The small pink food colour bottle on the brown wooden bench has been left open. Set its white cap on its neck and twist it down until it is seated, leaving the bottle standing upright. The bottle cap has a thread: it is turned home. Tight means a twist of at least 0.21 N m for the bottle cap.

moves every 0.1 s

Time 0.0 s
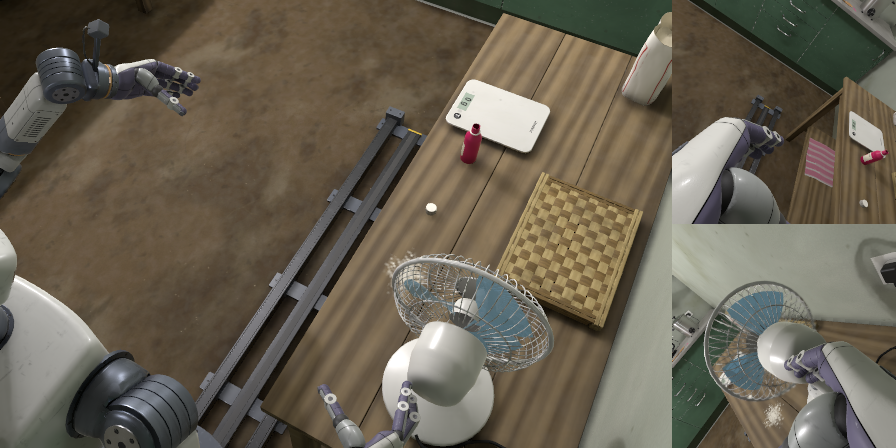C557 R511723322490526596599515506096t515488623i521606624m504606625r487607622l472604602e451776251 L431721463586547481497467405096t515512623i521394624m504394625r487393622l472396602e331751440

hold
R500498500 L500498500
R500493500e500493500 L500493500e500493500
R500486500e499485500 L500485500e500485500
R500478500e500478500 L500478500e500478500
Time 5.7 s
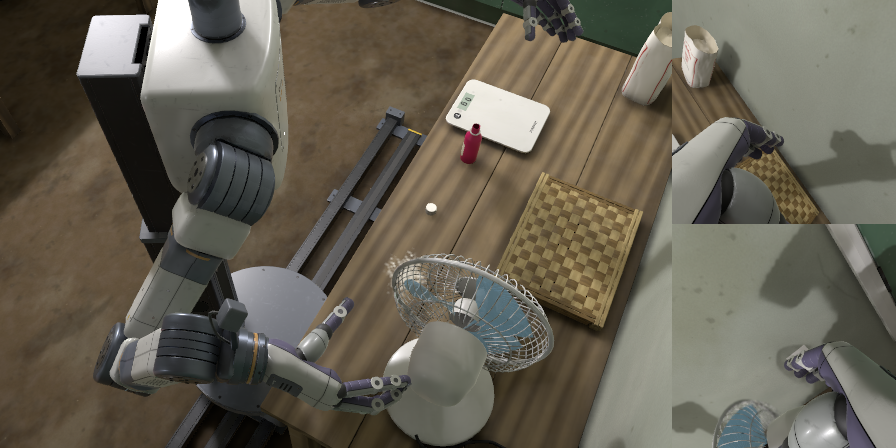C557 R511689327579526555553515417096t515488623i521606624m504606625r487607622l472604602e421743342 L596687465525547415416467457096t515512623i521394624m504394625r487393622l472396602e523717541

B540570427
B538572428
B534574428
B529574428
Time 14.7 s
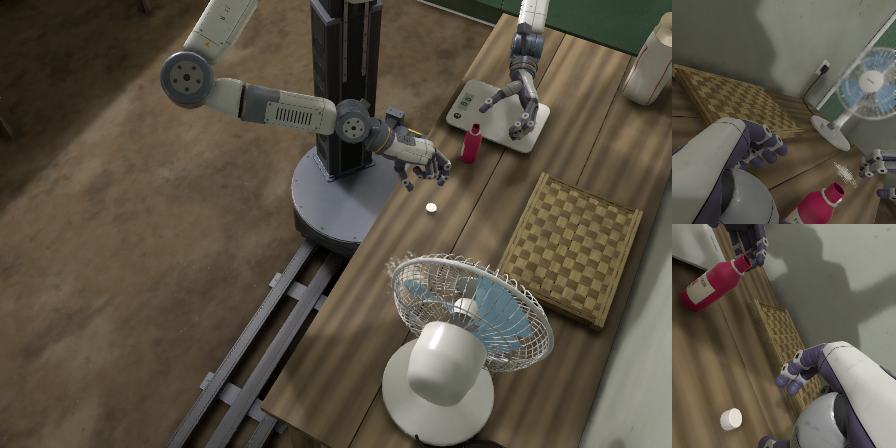C557 R548778454530590469595472510050t515515624i524579625m506579625r490540566l478539560e432718469 L594777499425527440440508579075t515498625i521408626m504408625r488407622l473406607e631735619

hold
R501500500t500505500i500495500m500496500 L500501500t500498500i500504500m500505500r500505500l500504501
R504507498503500503500m500495500 L496504498t500491500i500511500m500510500r500511500l500510502
R509514496507500506500t500505500i500495500 L491508497m500505500r500505500l500508501
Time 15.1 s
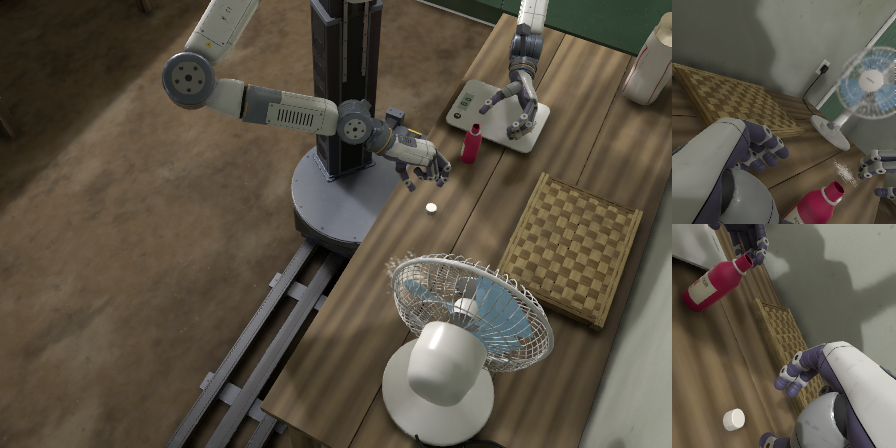C557 R549779454528591471596474510042t515518624i524575625m506576625r490540566l478539560e433718469 L593778498425527440440508579063t515493625i521415626m504415625r488415622l473413609e631735619

R511520493510500509500t500500501i500499500m500499500 L487511494t500492500i500504500m500505500r500505500l500505500
R512522493512500511500t500508499i500496499m500496499r500500499l501500499 L485511492t500499500i500502500m500503500r500503500
R510522494513500512500t500502500i500498500m500498500r500499500l501500500 L484510490t500499500
R509520496513500513500t501510498i500495499m500495499r500500499l500500499 L482508490m500501500
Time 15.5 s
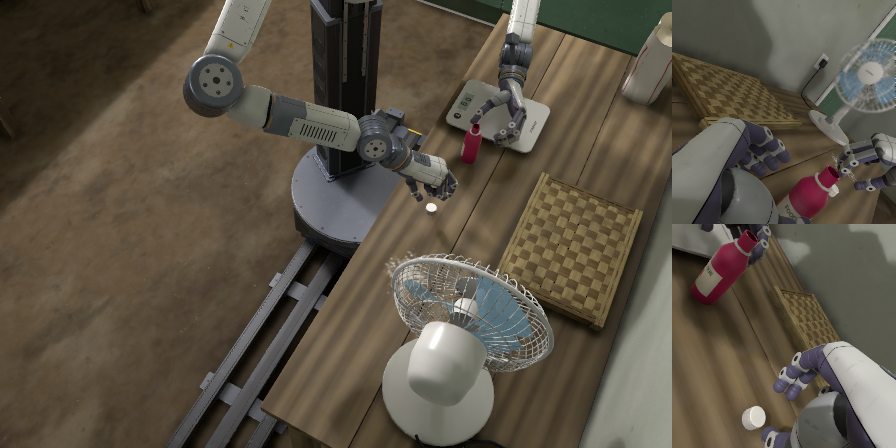C557 R553788452514598486599487507034t515523624i524572625m506572625r490540566l479539560e445711458 L587782495425527440440508579056t515489625i521418626m504418625r488418622l473416609e626741617

R506518497512500512500t500498501i500500501m500500501r500500501l500500501 L484505490t500490498i500506499m500502499
R505516499512499511500l500500501 L485503490t500500499i500501500m500501500
R501515497508500509500l501500500 L487502491t500501500i500499500m499500500
R499513494504501506500t500498500 L488501492m500499500
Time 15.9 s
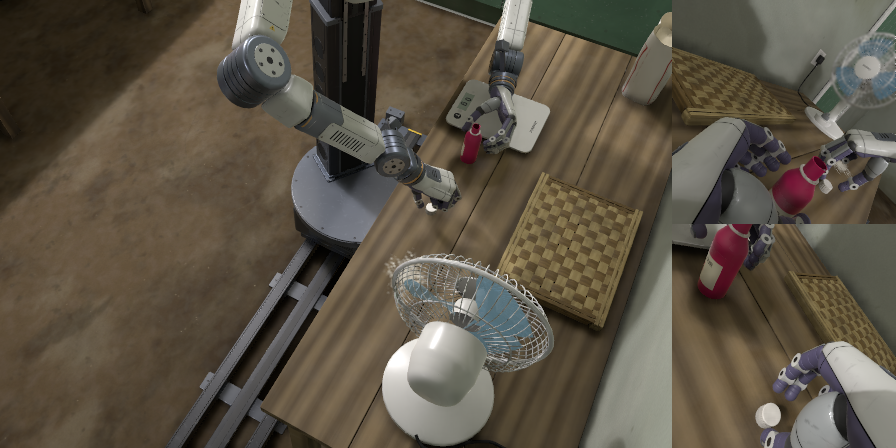C557 R554794452501600499600499506035t515522625i524572626m506572625r490540567l479539560e467692447 L582784491425527440440508579053t515487624i521420626m504419625r488418622l473416609e621746614

R497513498t500506500i500494500m500489500r500500499l500500499 L491501494t500488500i500512500m500512500r500512500l500513500
R499508500e511497499 L493500495t500488500i500512500
R499505501i500494500m500494500e505501500 L496500497t500488500i500511500m500511500r500511500l500511500
Rt500506500i500494500m500497500e503500500 Lt501489498i500506499m500502499
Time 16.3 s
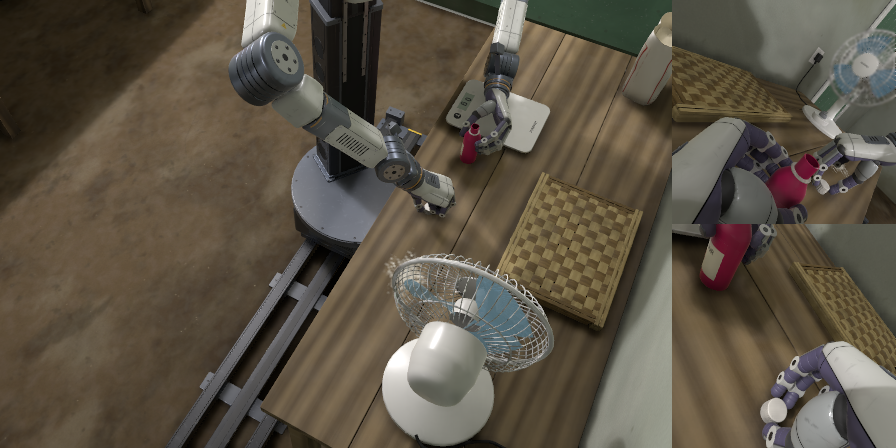C557 R553797451500600500600500505022t515527625i524566626m506563626r490540566l478539559e473690447 L579783490425527440440508579032t515478625i521430626m504430626r488430622l473429609e619748613

Rt500503499i500497499m500498499 Lt502475492i499512496m500505498r500504500l500503500
Rt501514496i499493498m500492497r500500498l501500499 Lt504464486i499518494m500508497
Rt502521492i498489496m499488495r500500497l501500497 Lt502471489i499517494r500506498
R500499500t502521493 Lt501474491i500519495m501510497r501507498l500503500
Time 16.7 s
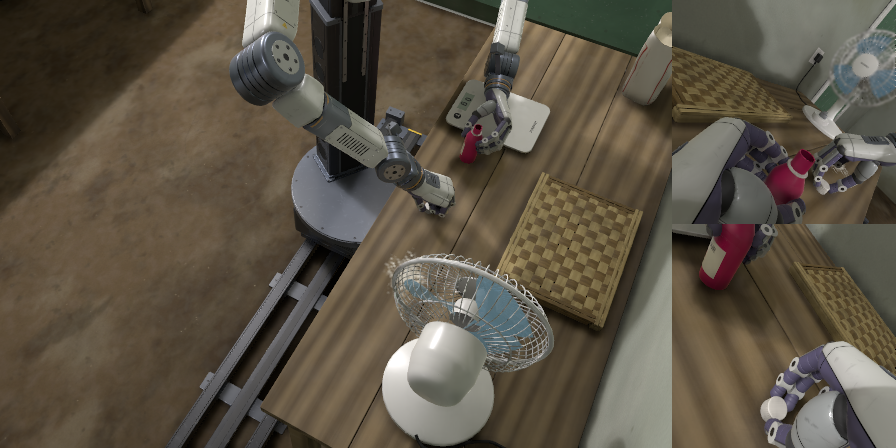C557 R553797452500600500600500505014t515532623i523564625m506559624r490540564l479539557e473690447 L579783490425527440440508579028t516473624i521430625m503429625r487431622l473431609e619748613

R500491500t501513496i499492498m500494498r500500497l501500497e503489499 Lt501477492i500518495
R501480501500499500500r500500497l501501497e507474498 Lt500479493i500516496m501509497r501505499e500502501
R502466502500498500500t501511497m500496499e511456499 Lt499481494i499512497m500507498r500504499
R503457505500498500500t501510497r500500497l500500498e515447501 Lt499483496i499510498m500505499r500503499
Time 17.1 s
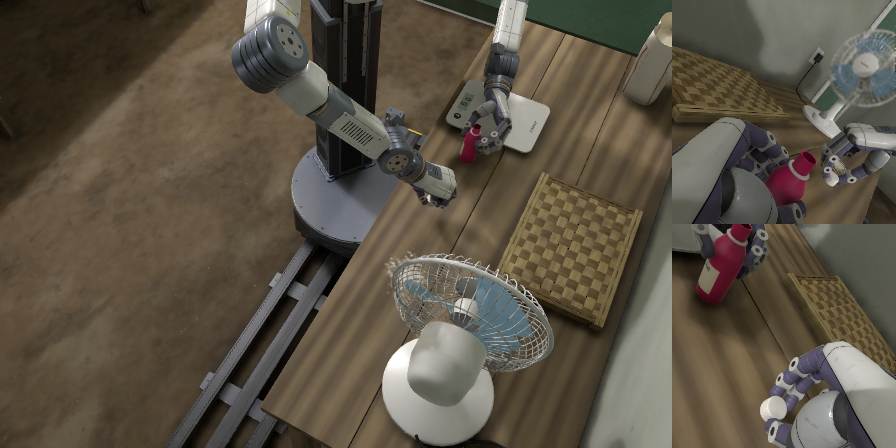C557 R554788452500600500600500507014t515532624i524564625m506559625r490540561l479540554e475682446 L579783490425527440440508579029t516475624i521431625m504430625r488432622l472434609e618748613

R506450509500498500500m500496498l500500498e516441505 Lt499485496
R510449516500498500500t500508498i499494498m500497498r500501497l500500498e515446508 Lt499486497
R516452525500497500500t500509498l500501498e510458508 L500501501t499487497i500509498m500504499r500502499
R521459532500497501500t501510497i499493498e505477505 L500502501t498488497i500508498
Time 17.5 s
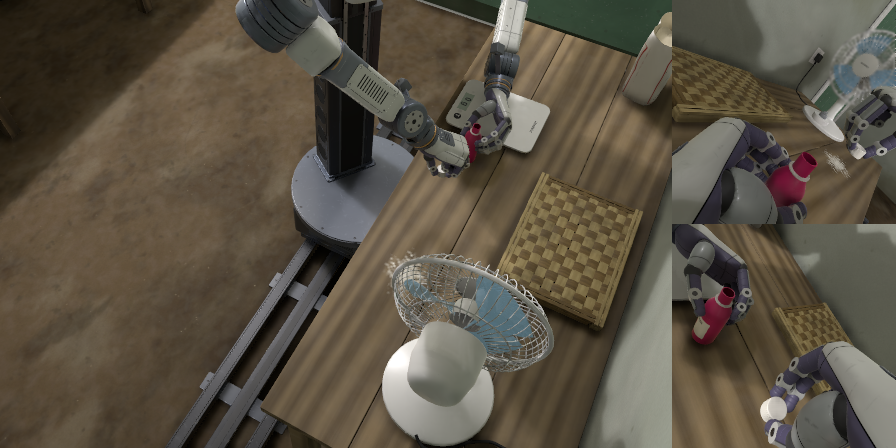C557 R558769459500600499599500510015t515531624i524563625m506559624r490541557l479540552e479662448 L579784490425527440440508579030t516476624i521431625m504431625r487432621l472434609e619748613

R525470539501497501500t501508498i499495499m500498500r500501499l500501499 L499503500i500507498
R528479542501497500500l500501499 L499504500r500501500
R530490546501497500500m500497499r499501499
R532497546500497500500i499494498r499501499 Lt499485496i499509498
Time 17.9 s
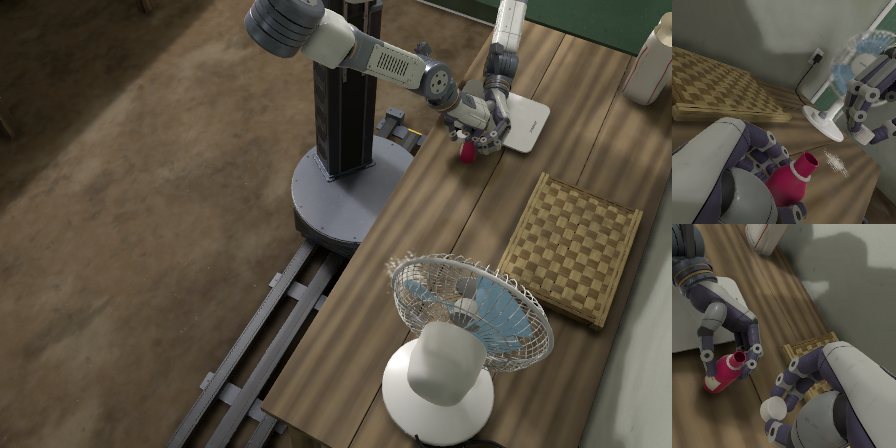C557 R568762473500600500599500514015t515531624i524564626m506559625r490541557l478541551e482664448 L579784490425526440440508579030t516476624i522431625m504431625r487432621l472434609e618748613

R529505541t501507498r499501499 L501503500t499483496m501504498r500502500
R524510534500498499500t501506498i499495498m500498499r500502499 Li499510498
R517513525 Lm500505498r501503499
R511512516t501508498 Lt498483495i499511497
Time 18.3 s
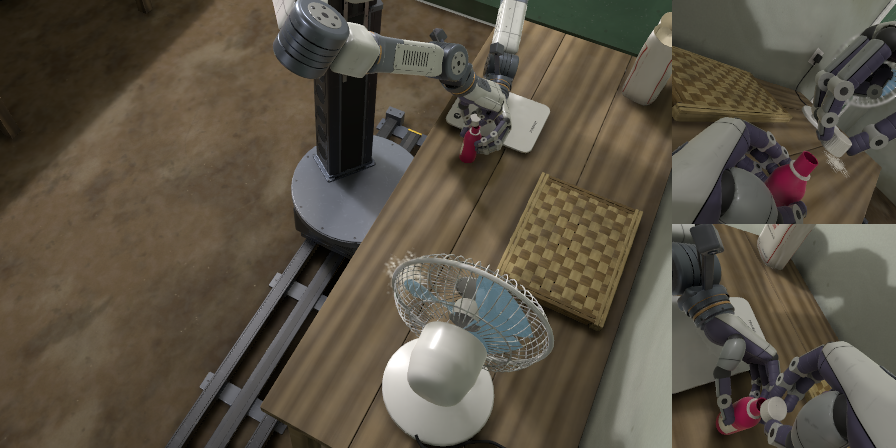C557 R578765488500600500599500516015t515530624i524563625m506559625r490543556l478541551e491675448 L579784490425526440440508579029t516475624i522431625m504430625r488432621l472434609e618748613

R506508508500499500500t501511497i499494498m500497498
Rt501512497i499493498m500496498
Rt501512497
Rt501513497i499492498m500495499 Lt498481495
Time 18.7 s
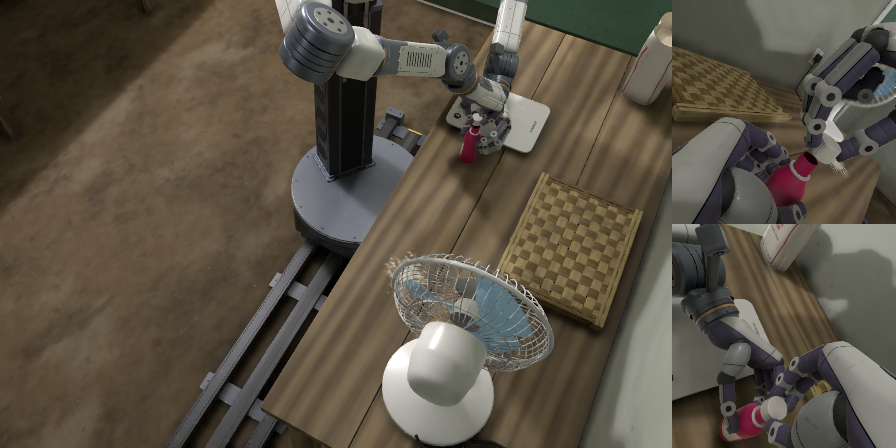C557 R579767490500600500599500517014t515531624i524564625m506559624r490543556l478541551e493678448 L579784490425526440440508579029t516475624i521431625m504430625r488432621l472434609e618748613

Li499511497m501506498
Rt501512497
R500501499t501509497i498493498m500497498
R501504498t501507498i499495499m500498499
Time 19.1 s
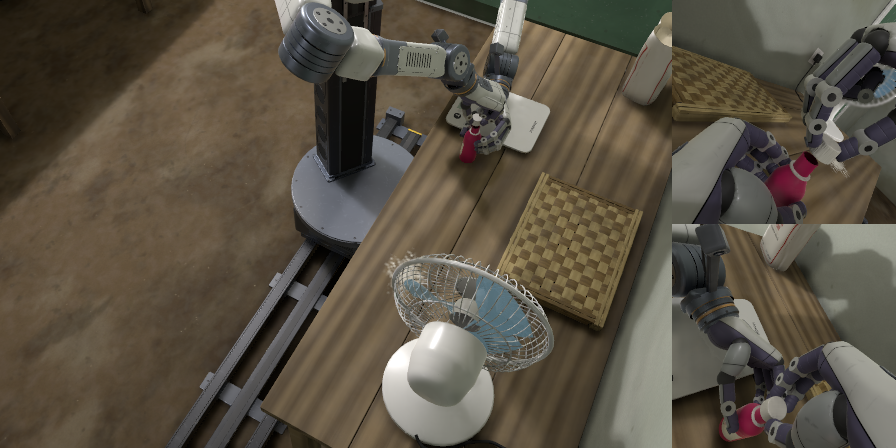C557 R579767489500600500598500517015t515531624i524564625m506558625r490543556l478541551e493678448 L579784490425526440440508579029t516475624i521431625m505431625r488432621l472434609e618748613

R502507496t500506498i499496499m500499499
R502508497t500506499i499495499
R501508498
R500507500
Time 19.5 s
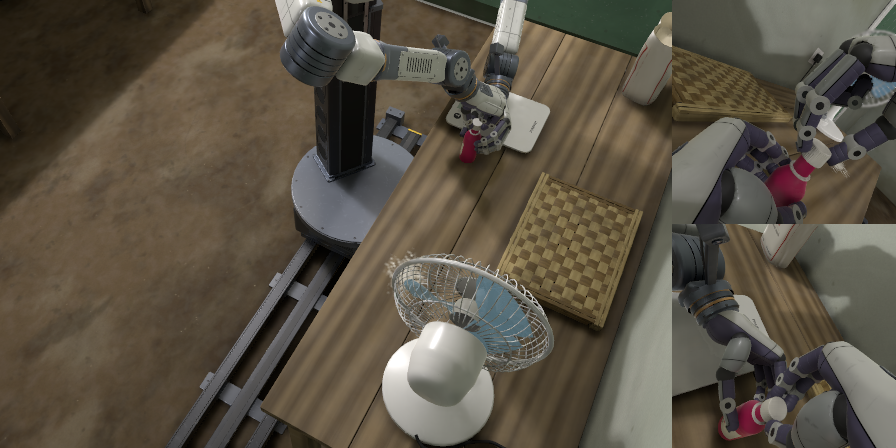C557 R579770488500600500598500517016t514530624i524563625m506559625r490543556l478541551e494679448 L579784490425526440440508579029t516475624i521431625m505431625r488432621l472434609e618748613

R500507500t501507498
R500507500
R500506500500503500500t501505499i499496499r500499501l500500501
R500504500500515500500t501504499
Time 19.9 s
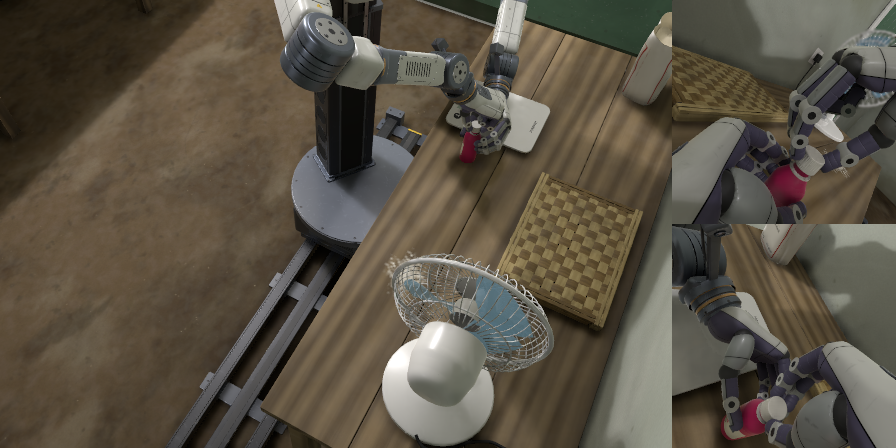C557 R579772489500600500599500515015t515531624i524564625m506559624r490543556l478541551e494682448 L579784490425526440440508579029t516475624i521431625m505431625r488432621l472434609e618748613

R499502500500531500500r500499501
R498502499500546500500t502506498i499495498e494550505
R498502499500556500500t502508497i499494498m500498499
R499502499500559500500t502511497i499493498m500497499r500501499
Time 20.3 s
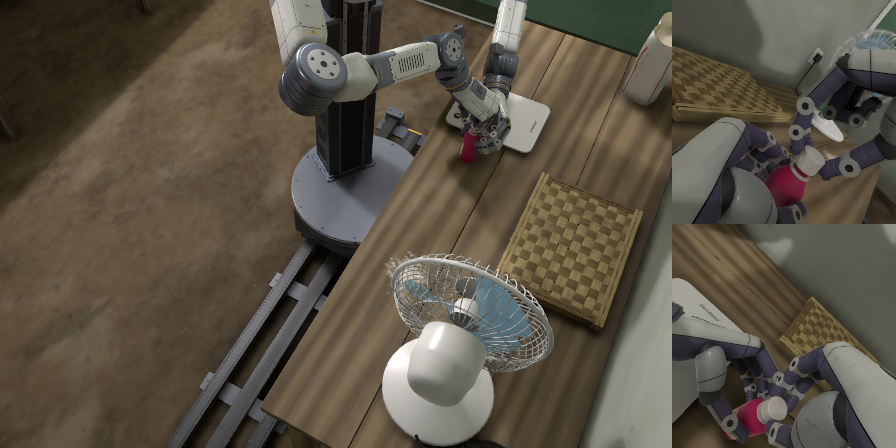C557 R578772489500600501590500455015t515531624i523563625m506558624r490542557l478541551e491699449 L579784490425526440440508579029t516475624i521431625m505431625r488432621l472434609e618748613

R499501500499561500500t502515496i499491498m500495498
R499501501499560501500t503518495i498489497m500493498e542535524
R499501501499561501500m500494498e552515524
R499501501500560501500t503517495l500500499e556494522
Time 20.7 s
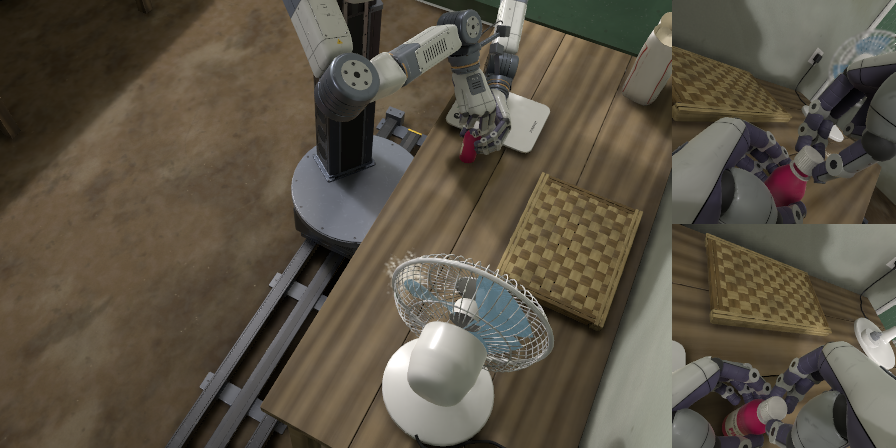C557 R578772489500600501540501408013t514532624i523563625m506557624r490543556l478541551e506712457 L579784490425526440440508579029t516475624i521431625m505431625r488432621l472434609e618748613

R500501501499560501500t503514496i499492498m500497499
R501501501499560501500t502511497i499493498m500498499e538508526
R500501501500560501500t502509498i499494499m500499500e536496522
R500501500500560501500t502507498i499495498m501500500e534481516
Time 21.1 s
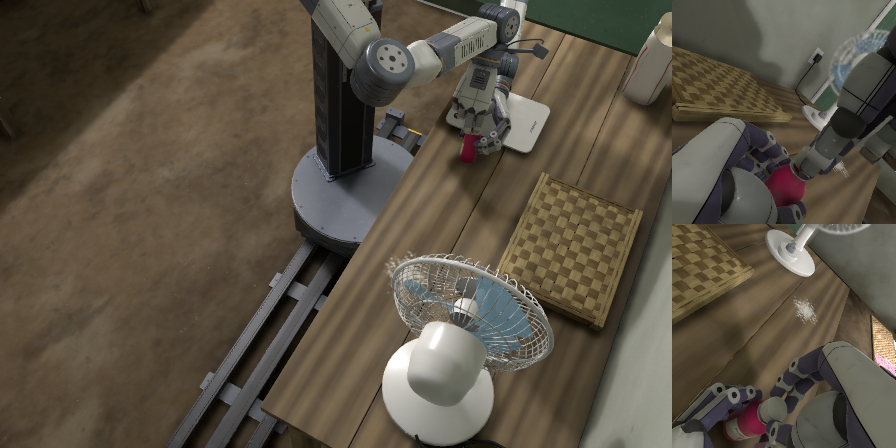C557 R578772490501600501454501411014t514531624i524563626m506557624r490543556l478541551e522711466 L579784490425526440440508579029t516475624i521431625m505430625r488432621l472434609e618748613

R501501500499560501500t503506499i499496499e527482513
R502501500500561501500t503505499m500501500r500500501l501500501e519492512
R502501500500560500500r500499502l501500502e509500508
R501501499500560500500t503506499
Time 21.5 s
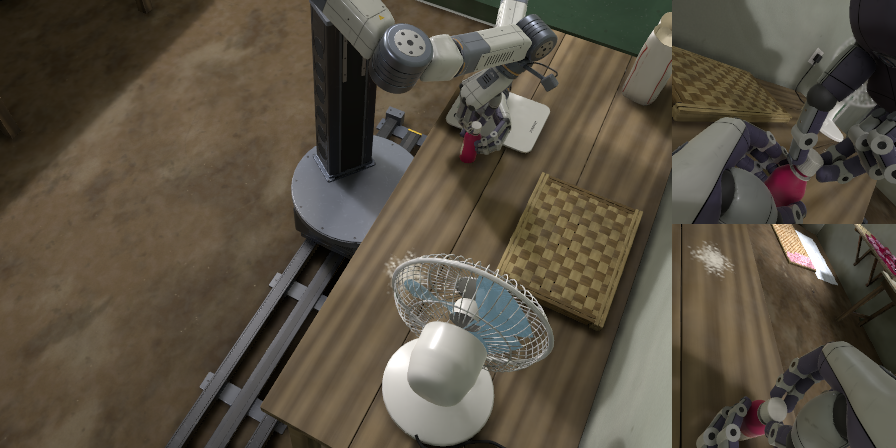C557 R579772491501600500404501471016t514530624i523563625m506558624r490543557l478541552e530707470 L579784490425526440440508579029t516475624i521431625m505430625r488432621l472434609e618749613

R501501499500560500500t503507498m500499500e495510500
R501501499501552501500t503508498
R501501499501541500500t502506499
R501501499501525500500t501502500i500499500m500500499
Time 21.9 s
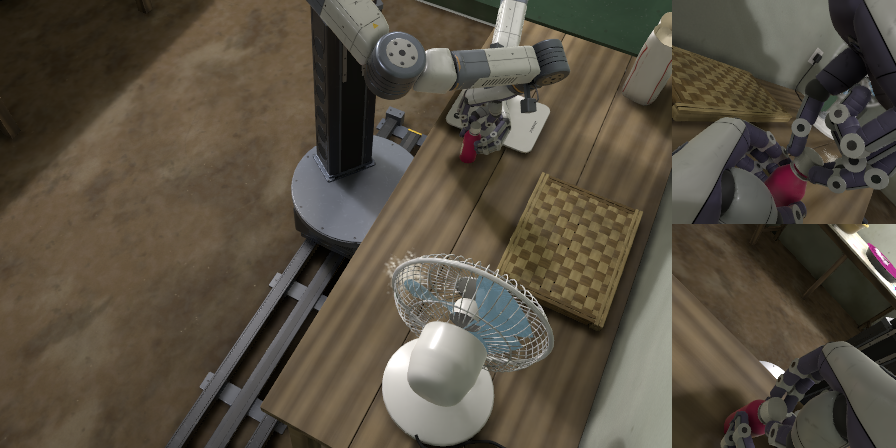C557 R579772491500600500406500533015t514530624i523563625m506558625r490542558l478541552e528711470 L579784490425526440440508579029t516475624i521431625m505430625r488432621l472434609e618749613

R500501499t500499500i500501500m500501500
Rt500497500i500503500m500504500
Rt501495500i500505500m500505500
Rt501496500i500504500
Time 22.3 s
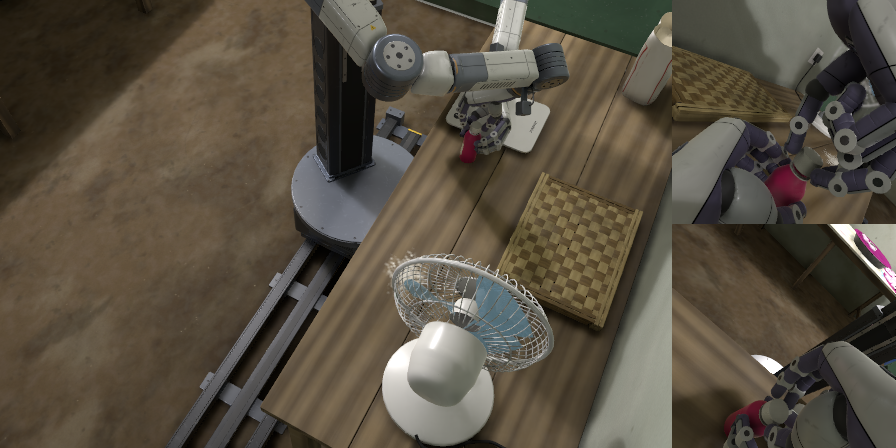C557 R579773490500600500407500538023t514526624i524567626m506562624r490542558l478541552e527711469 L579784490425526440440508579029t516475624i521431625m505430625r488432621l472434609e618749613

Ri500502500
Rt501500500m500504501r500500502l500498502
Rm500504501r500500504l500499504
R500499498
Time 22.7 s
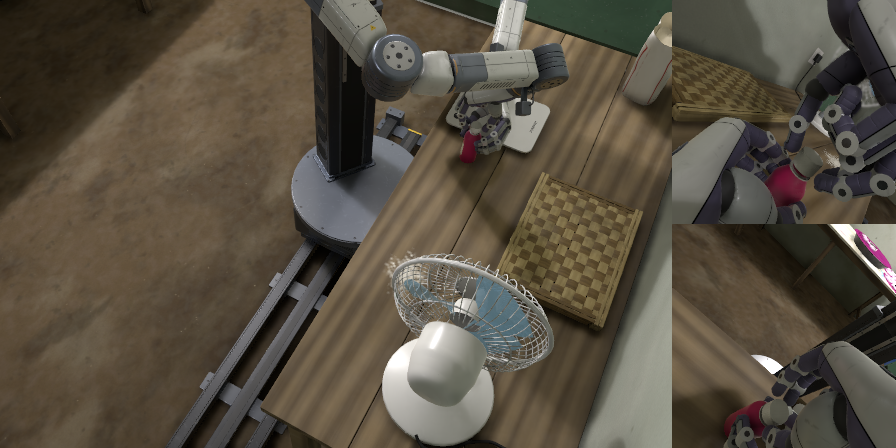C557 R579773490500600500407500538027t515525624i524568625m506567625r490542561l478540555e527711469 L579784490425526440440508579029t516475624i521431625m505430625r488432621l472434609e618749613

R500499496t500507500i500494500m500496500r500498506l501499505 Lt498478493i499513496
Rt500511500i500490500 Lt500469488i499518494m500509497r500504499
R500500498t500505500i500494500m500495500 Lt500467488
Rt500499500i500494500m501500500l500500501 Lt500466487i499519494m500510497
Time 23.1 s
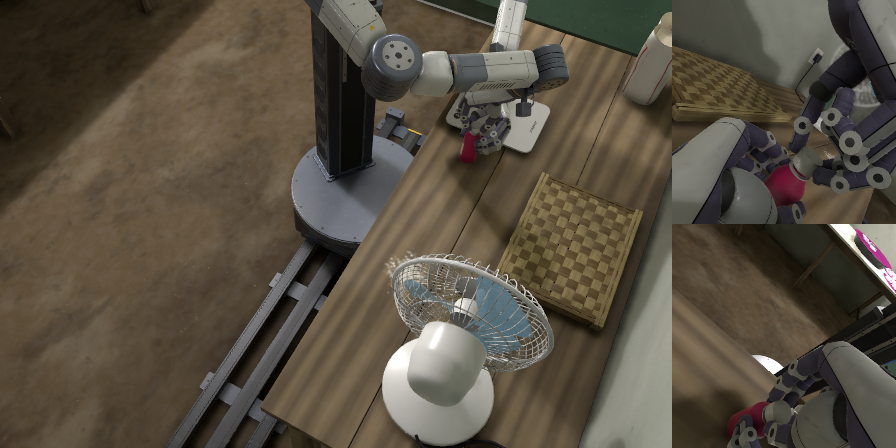C557 R579772489500600500407500538018t515529625i524561626m506563626r490540566l479539559e527711469 L579784490425526440440508579028t516475624i522431625m505431625r488432621l472434609e618749613

Rt502517494i499493497m500493497r500500499l500500499
Rt504534485i498486494m499485493r500500497l500500498 Lt500468488i499518495
Rt505540481i497484492m499483491l501500497 Lt500470489i499517495m500509497
Rm499483491r500500497 Lt500472490i499516495
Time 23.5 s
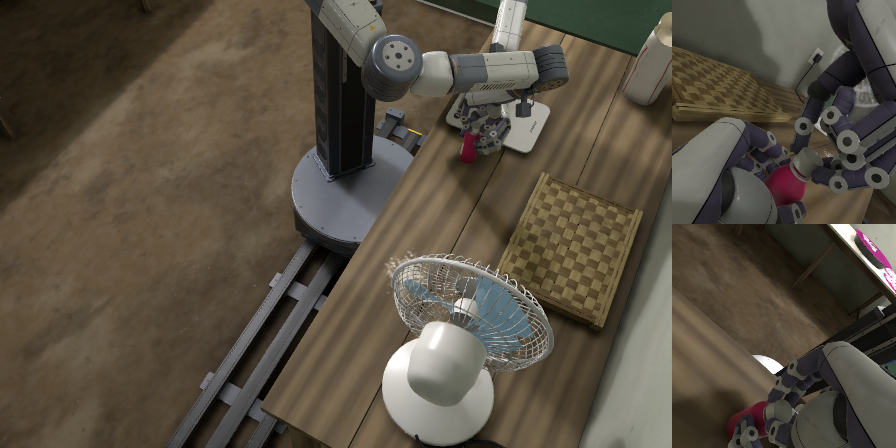C557 R579773489500600500407500538013t515532624i524558625m506562625r490540563l479539557e527711469 L579784490425526440440508579028t515475624i522432625m504431625r488432621l472434609e618749613

Ri496484493m499482491r500500497l501501497 Lt499474492i499515496m500508498
Rt505538481 Lt499476492i499514496m500507498r500503499
Rt505539480i497483493m499481491r500500497l500500498 Lt499476493i498513497
Rt506541478i497481492m500480490r500500497l500500498 Lt499477493
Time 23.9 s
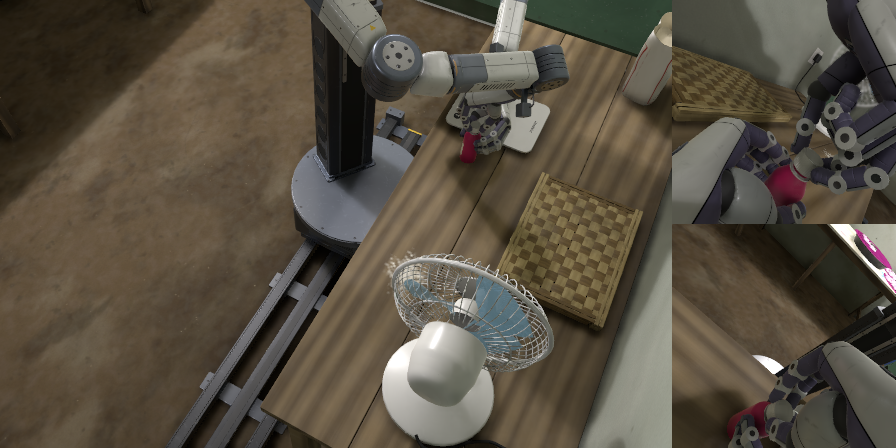C557 R579773489500600500407500538012t515533624i524558625m503562624r490540560l479539554e527711469 L579784490425526440440508579029t515475624i522432625m504431625r488432621l472434609e618749613

R500499500500508500500t505539479i497482492l500500498 Lt499478494i499512497
R499499501500523500500t505538480r500501498l500501498e491496491 Lt499479494m500506498r501502500
R499499501500535500500t504537481m503482491
R499499500500540500500
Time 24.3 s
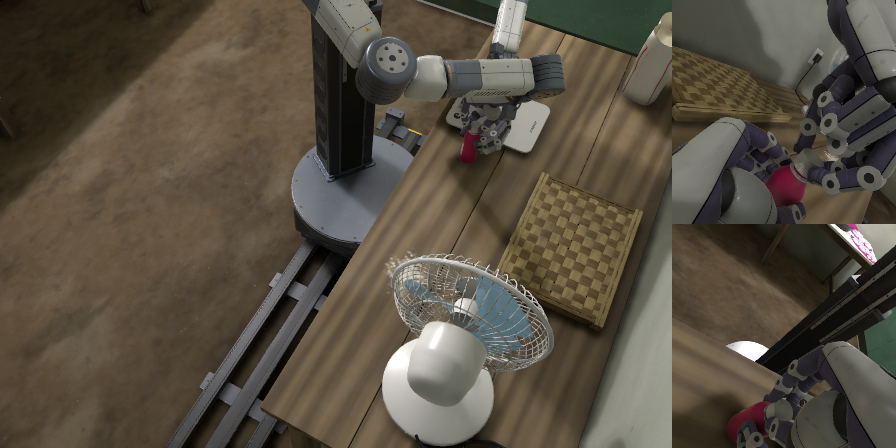C557 R579773490500600500424500564013t516532624i524559625m506562625r491541557l479540552e524710467 L579784490425526440440508579029t515476624i522432625m504431625r488431621l472434609e618748613

R499499500500536500500t503537482i497483493r499501499l500501499
R499499500500529500500t503536483i497484493m497481491 Lt499476493r500503499
R499499501500522500500t505534484i497485494m496481491r499501499l500501499
R500499502500520500500t508533485i497488495r500501499
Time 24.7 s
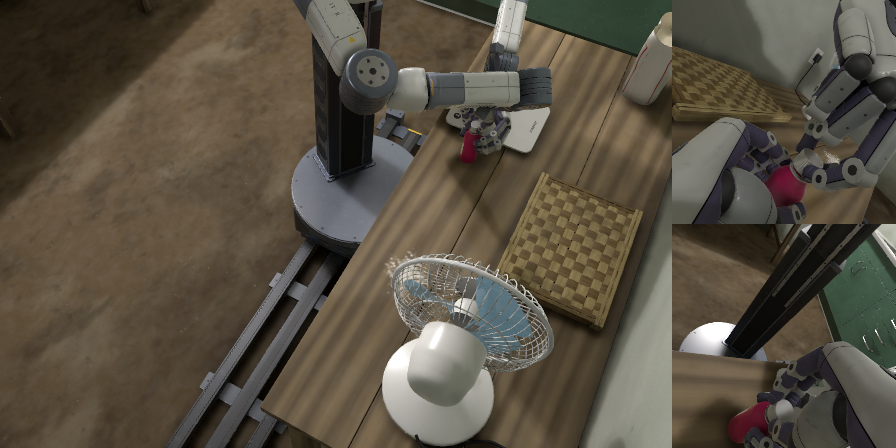C557 R578773490499600500453500588012t512533624i525557624m505563625r490542556l478541551e516713463 L579784490425526440440508579029t515476624i522432625m504431625r488431621l472434609e618748613

R500499502500519500500t508532486m500482491r500502499 Lt500476493i498513497m500507498
R500499502500519499500
R500499502501519499500t507532486
R500499502501520499500
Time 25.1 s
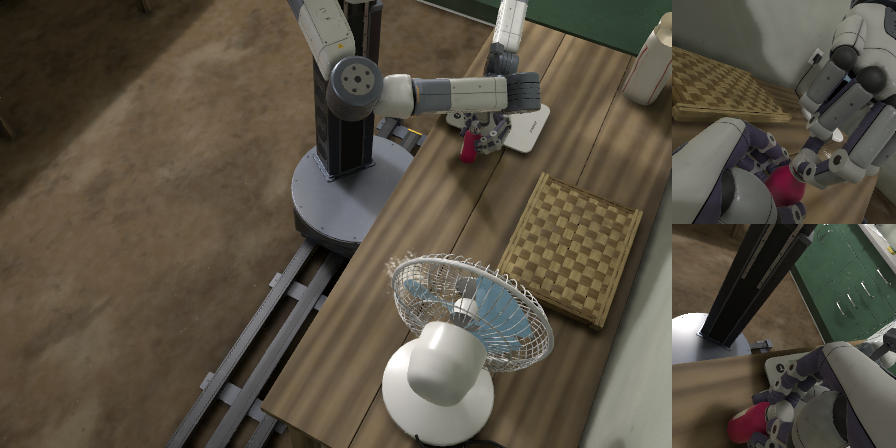C557 R578773490500600500477500597012t513532624i524556624m504563625r490543556l478542551e509715460 L579784490424526440440508579029t515475624i521432626m504431625r488431621l472434609e619748613

R500499502500520500500
R500499502500519500500 Lt500478494i499512497m500506498r500502500
R501499502500519500500
R501499501500520499500t509533485m501481491
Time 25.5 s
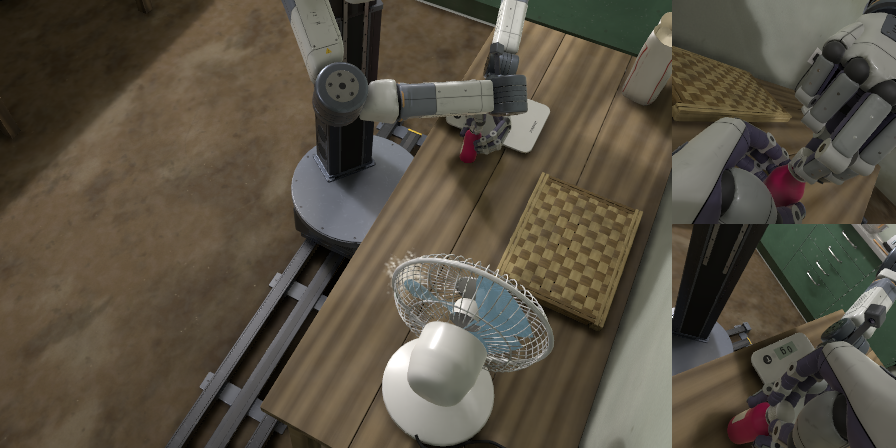C557 R578773490499600500503500600012t511532624i524555624m504563625r490543556l478542551e503717459 L579784490424526440440508579028t515475624i521432626m504431625r488431622l472434609e619748613

R500499501500520499500 Lt501479494i499511497r500503499
R500499501500520500500
R500499501500520500500t512532485i497492496 Lt501480495
R501499501500520500500 Lt501479494
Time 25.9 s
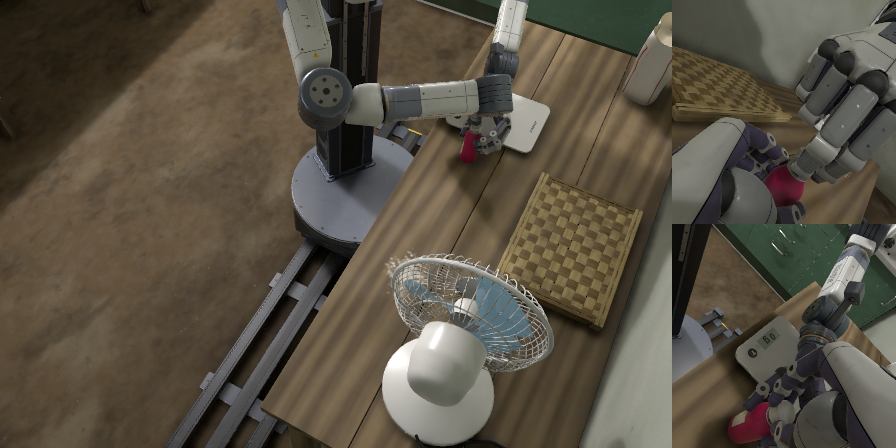C557 R578773491499600500526500597011t509533623i524554624m507564625r490543556l478542551e496719457 L579784490424526440440508580028t515475624i521432626m504431625r488431621l472434609e619748613

R501499501500520499500t514531486i498493497
R500499500500520500500 Lt501479494i500511497m500507498r500504499l500502500
R499499500500516500500t510534484i498489495m498479489 Lt501482495i500509497
Rt510535484i498488496m498477489 Lt501483496l500501500
